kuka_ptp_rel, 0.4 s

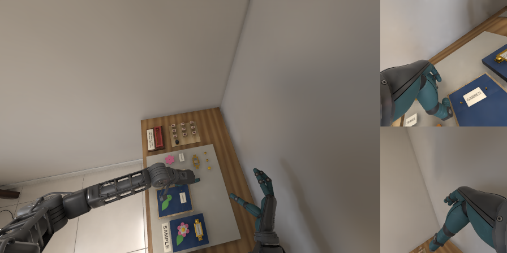R joints -46 14 -10 138 -7 -2 63, 372 -126 343, 62 68 -38, 77 -44 46, 96, tips 15 -12 123, 21 106 124, 4 106 125, -13 107 122. L joints 7 39 -51 106 40 -44 -15, 356 79 79, -2 -2 -100, -49 87 0, 30, tips 16 -16 107, 16 -78 108, 6 -43 73, -10 -40 65. Torso joints 573. Base. Camera 223 21 901, 48 15 -87, 31 -95 0

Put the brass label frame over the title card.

L: PTP_REL {A1 10.93, A2 -6.58, A3 -0.63, A4 -13.65, A5 8.18, A6 -1.79, A7 -7.81}
L: GRIP(29.4)
